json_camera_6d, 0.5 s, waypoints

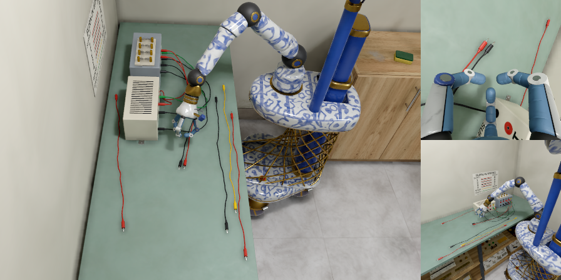R -123 -16 1725, -27 92 27, -94 -19 -30, 22, tips 0 -19 133, 17 10 133, -17 9 132. Base. Camera 1397, 7 -65 -76
{"arm": {"position": [-0.123, -0.016, 1.725], "rotation": [0.221, 0.336, -0.916, -0.937, -0.189, -0.295], "gripper": 0.022, "thumb": [0.000, -0.019, 0.133], "index": [0.017, 0.010, 0.133], "middle": [-0.017, 0.009, 0.132]}, "base": [0.000, 0.000, 0.000]}

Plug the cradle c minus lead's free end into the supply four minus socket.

{"arm": {"position": [-0.118, 0.045, 1.721], "rotation": [0.409, 0.329, -0.851, -0.902, 0.007, -0.431], "gripper": 0.023, "thumb": [0.000, -0.019, 0.133], "index": [0.016, 0.010, 0.133], "middle": [-0.017, 0.010, 0.133]}, "base": [0.000, 0.000, 0.000]}
